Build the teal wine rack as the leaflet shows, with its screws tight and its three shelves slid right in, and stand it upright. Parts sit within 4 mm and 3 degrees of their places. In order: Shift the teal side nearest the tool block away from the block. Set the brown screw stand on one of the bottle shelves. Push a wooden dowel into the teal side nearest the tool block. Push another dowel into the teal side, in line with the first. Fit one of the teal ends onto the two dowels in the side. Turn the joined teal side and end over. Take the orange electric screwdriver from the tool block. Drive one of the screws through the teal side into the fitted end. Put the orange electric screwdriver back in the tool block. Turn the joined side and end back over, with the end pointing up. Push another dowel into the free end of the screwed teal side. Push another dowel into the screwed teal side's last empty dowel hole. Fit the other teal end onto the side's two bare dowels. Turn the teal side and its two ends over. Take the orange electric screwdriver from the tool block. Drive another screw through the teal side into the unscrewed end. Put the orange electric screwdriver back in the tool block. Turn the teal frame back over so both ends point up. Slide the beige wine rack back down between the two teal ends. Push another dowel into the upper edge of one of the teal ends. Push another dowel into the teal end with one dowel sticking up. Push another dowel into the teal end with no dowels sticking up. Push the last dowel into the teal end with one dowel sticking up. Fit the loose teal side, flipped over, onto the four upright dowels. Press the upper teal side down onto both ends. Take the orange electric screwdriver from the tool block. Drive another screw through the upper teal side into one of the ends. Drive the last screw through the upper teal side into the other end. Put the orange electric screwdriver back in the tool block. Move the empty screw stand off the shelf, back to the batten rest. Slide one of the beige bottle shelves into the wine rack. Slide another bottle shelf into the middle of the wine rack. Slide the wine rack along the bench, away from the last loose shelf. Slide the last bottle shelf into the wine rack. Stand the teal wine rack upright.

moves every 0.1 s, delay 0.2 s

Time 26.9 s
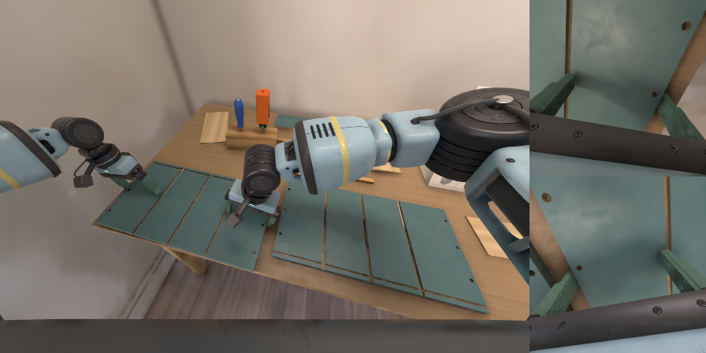C550 R490616307483598505405482527110e573537296 L406616329519598495405520526110e369548260 E500550

R482498503
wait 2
R484498502 L519499497
R487497502 L517499498
R491497500 L512499499
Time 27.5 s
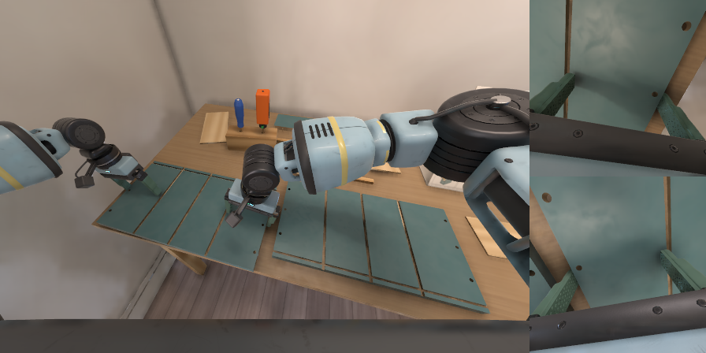C550 R490616307483598505405482527110e572537296 L406616329519598495405520526110e369548260 E500550

R496497499 L507499500
R501497498 L501498501
R506495498 L496496501
R510490498 L492491502
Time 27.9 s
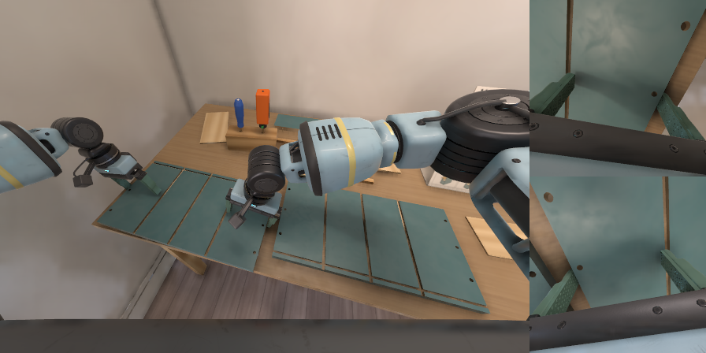C550 R491615307477597507406476526110e576538295 L406616329523597494407524526110e370549260 E500550

R509484498 L491484502
R506476498e509484497 L494476502
R504471500e505481497 L496471501
R502474500 L498474500
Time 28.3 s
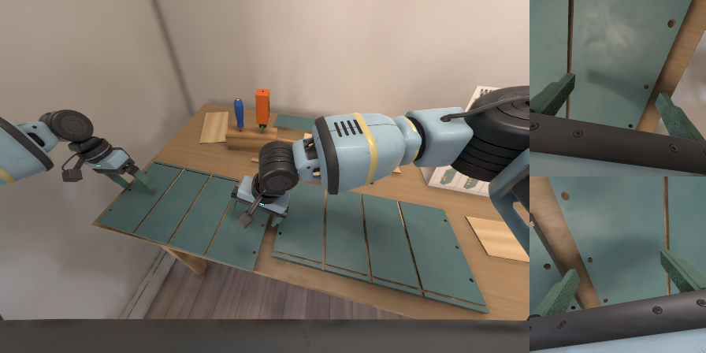C550 R494608306475597507407474526110e581534294 L403609330525597493407526526110e369547260 E500550

R501482500 L500482500
R500491500 L501491500
hold
hold
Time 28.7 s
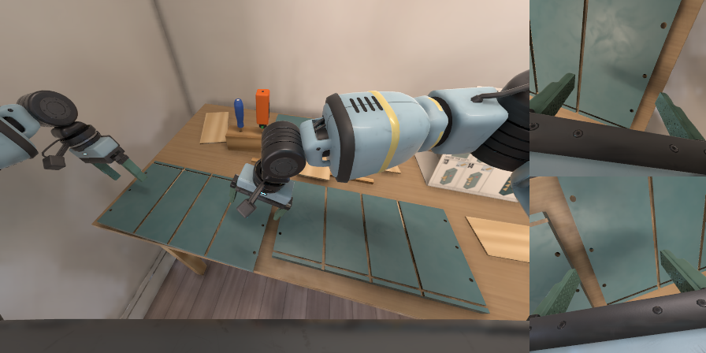C550 R495600306475597507407474527110e583529293 L402601330525597493407526526110e368544259 E500550

hold
L500494500
L500487500
L500482500
L500483500
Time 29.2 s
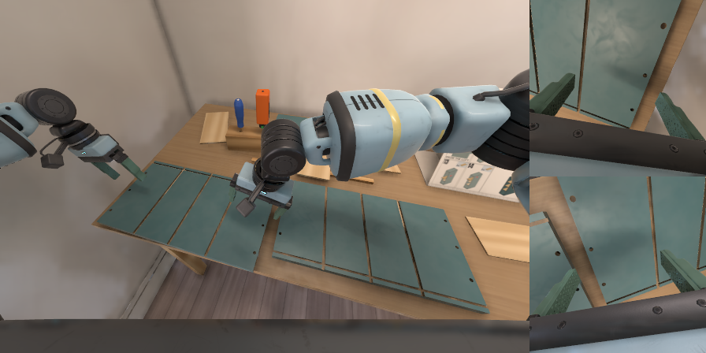C550 R495600306475597507407474527110e583529293 L402599330525597493407526526110e368544259 E500550

L500489500
hold
hold
hold
